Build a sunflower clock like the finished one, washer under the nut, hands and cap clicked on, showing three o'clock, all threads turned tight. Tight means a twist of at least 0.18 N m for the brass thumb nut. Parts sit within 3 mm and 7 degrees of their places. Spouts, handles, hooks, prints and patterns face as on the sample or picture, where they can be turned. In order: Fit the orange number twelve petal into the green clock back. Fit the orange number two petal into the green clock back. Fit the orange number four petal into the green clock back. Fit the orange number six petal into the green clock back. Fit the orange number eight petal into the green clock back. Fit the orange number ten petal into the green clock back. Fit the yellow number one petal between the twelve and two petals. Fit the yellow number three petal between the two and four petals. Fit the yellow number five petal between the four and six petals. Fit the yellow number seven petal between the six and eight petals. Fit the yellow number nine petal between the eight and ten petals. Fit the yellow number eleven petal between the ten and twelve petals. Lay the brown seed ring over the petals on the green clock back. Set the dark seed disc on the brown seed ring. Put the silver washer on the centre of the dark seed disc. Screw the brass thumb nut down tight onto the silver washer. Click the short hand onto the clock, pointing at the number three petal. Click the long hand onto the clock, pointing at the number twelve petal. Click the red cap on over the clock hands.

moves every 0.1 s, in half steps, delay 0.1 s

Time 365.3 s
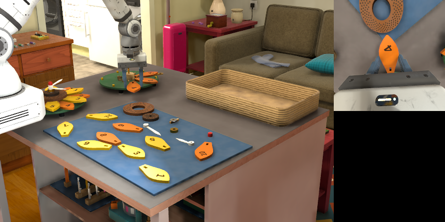C521 R464639688500600499401500490050e420507653

R474498604502508501500
R478502594502508501500
R480506581500508500500
R486508558
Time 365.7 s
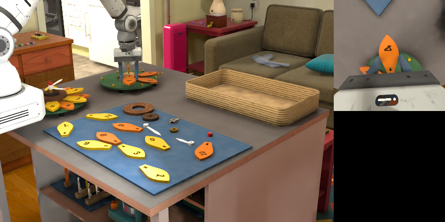C521 R458639710500600500400500495050e416512664

R492512536502502499500
R496512516
R499508504
R500504500500500500500
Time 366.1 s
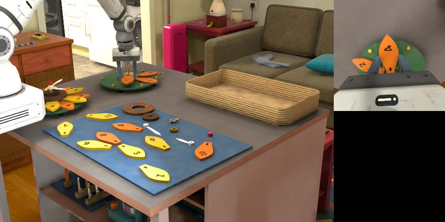C521 R456642719500600500400500498050e415516669

hold
hold
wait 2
R500504500
R500510500
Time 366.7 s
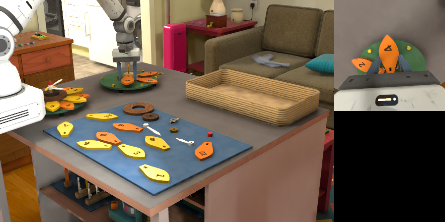C521 R456642719500600500400500498050e415517669

R500512500
R499512498
R499512498
R500512500
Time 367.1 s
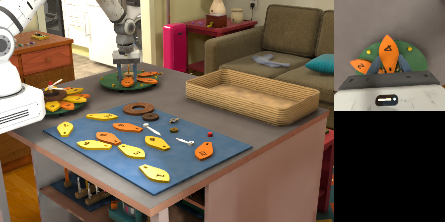C521 R456645719500600500400500498050e416518670

R501510502
R500508500500500500514
hold
hold
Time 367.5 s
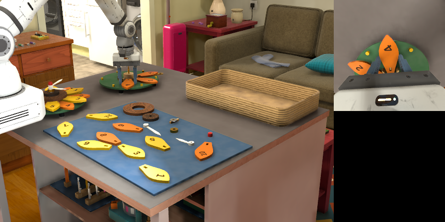C521 R456647719500600500400500498050e417519671

hold
hold
hold
hold
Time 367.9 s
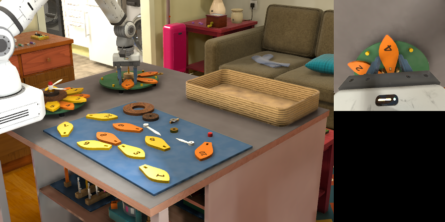C521 R456647719500600500400500498056e417520671

hold
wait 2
R500492500
R499484496
R500472485500496500500
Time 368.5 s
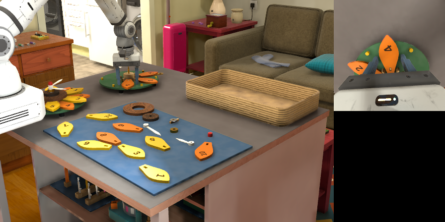C521 R456647719500600500400500498064e417519671

R502466472500492500500
R504470451500486500500
R504480428500480500500
R504490407500476500500
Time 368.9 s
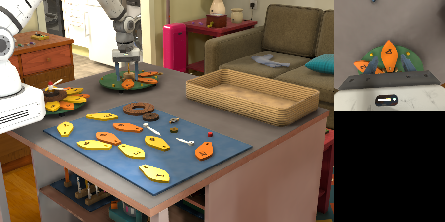C521 R457641713500600500400500492064e416513666

R505496396498472501500
R506498392498470501500
R507500389500468500500
R507500389500468500500
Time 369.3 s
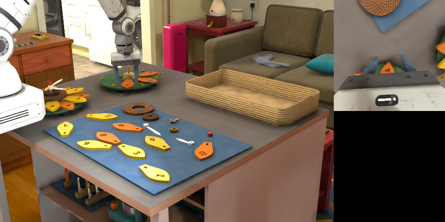C521 R458639692500600500404500472064e417506655

R505500390498470501500
R505498390498470501500
R505498390498468501500
R507500389498468501500
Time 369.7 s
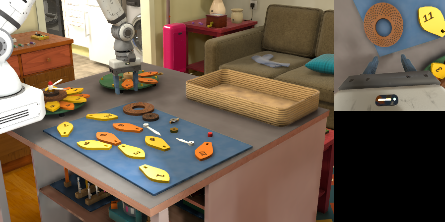C521 R459639668500600500413500451064e420501642

R507500389499470498500
R505500390499470498500
R505500390498468501500
R507500389498468501500
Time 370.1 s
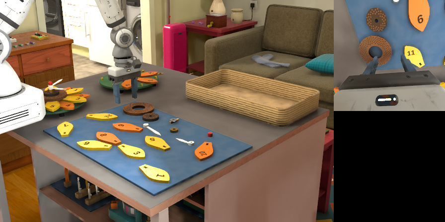C521 R461639644500600501427501432064e422497629

R506500392498470501500
R505502403498474501500
R505506417498476501500
R503514441498482501500
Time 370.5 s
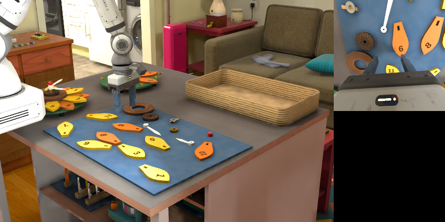C521 R462639621500600501443500418064e424496616

R501518462500490500500
R501516483
R500510494499498498500
R500506500
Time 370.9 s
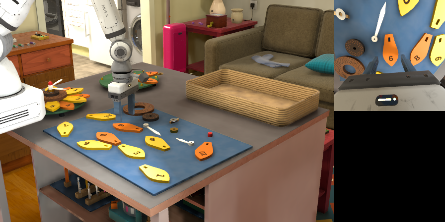C521 R462643612500600501451500413064e427498610

hold
hold
hold
hold
R499508498
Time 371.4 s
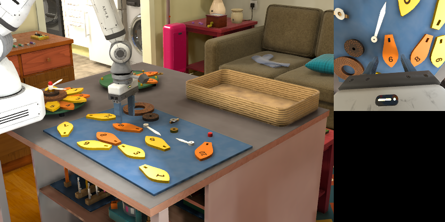C521 R462643612500600500451500413064e428499610

R499516496
R497524497
R498528499
R498528499
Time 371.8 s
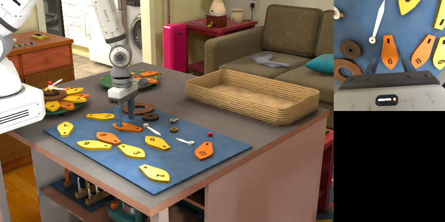C521 R462647612500600500451500413064e430501610

R502522499
R500512500
hold
hold
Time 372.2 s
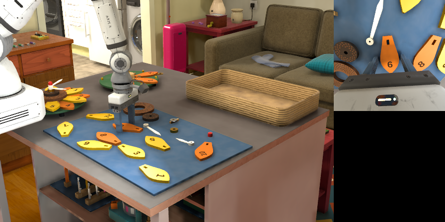C521 R462651612500600500451500413064e434504610

R499500498500500500460
R500500500500500500460
R500500500500500500460
R500500500500500500460
R500500500500500500460
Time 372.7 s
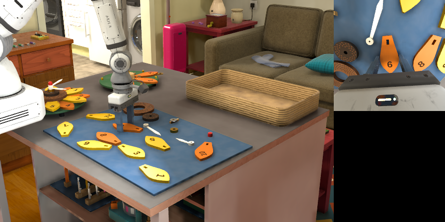C521 R462651612500600500451500413053e434504610

R500500500500500500490
R500500500500500500490
R500500500500500500490
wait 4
R500490500
R499478502
R495460512500496500500
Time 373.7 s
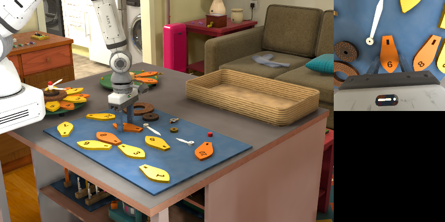C521 R462651612500600500451500413052e433504610

R493450525498492501500
R489448549498488501500
R486454571501482502500
R481470591501476502500
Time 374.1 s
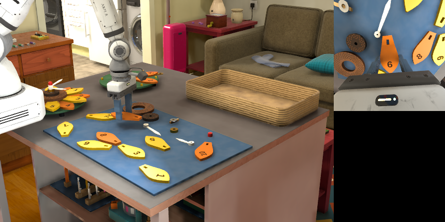C521 R461641617500600499456500410052e425497614

R478486602500474500500
R477496607502472499500
R476498609502472501500
R475500607502472501500
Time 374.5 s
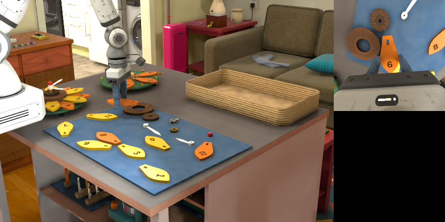C521 R456637638500600499474499403052e419494626

R476500609502472499500
R478500609500472500500
R477500607500472500500
R477500607502472499500
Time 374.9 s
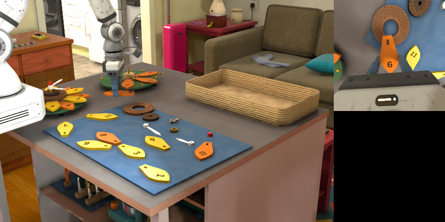C521 R451637661500600499494499400052e415496639

R475500607502472501500
R475500607501472502500
R478500609500472500500
R477500607502472499500
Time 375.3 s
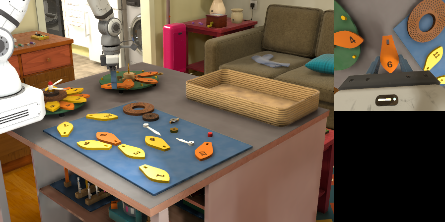C521 R446637684500600499515499401052e411499652

R475500607502472499500
R477500607502472499500
R477500605500474500500
R480504594501476502500
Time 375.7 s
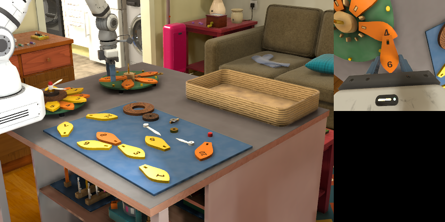C521 R440637708500600500536499407052e406504663

R481510578502478501500
R487516556502484499500
R492520536500492500500
R497518518500496500500
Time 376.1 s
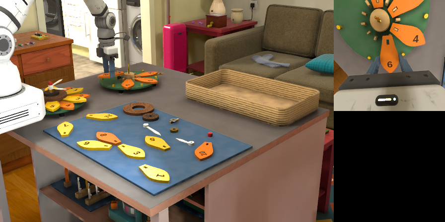C521 R437639725500600500550500414052e404511672

R500514506
R500506500
hold
hold
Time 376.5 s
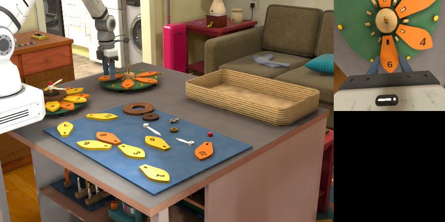C521 R436642727500600500552500414052e405514675

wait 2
R499504498
R499510498
R499512498
R500512500
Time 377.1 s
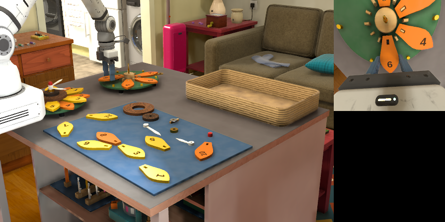C521 R436643727500600500552500414052e405514675

R500512500
R500512500
R500508500
R500506500500500500514
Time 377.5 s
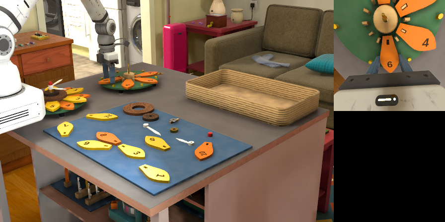C521 R436646727500600500552500414052e405516676

R500504500
hold
R500504500
hold
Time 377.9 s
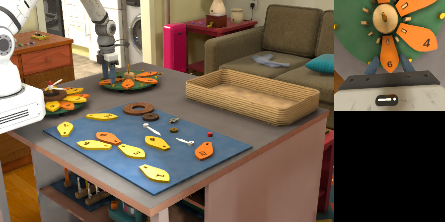C521 R436647727500600500552500414065e406517677

hold
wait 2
R499490498
R499480496
R502468487500496500500
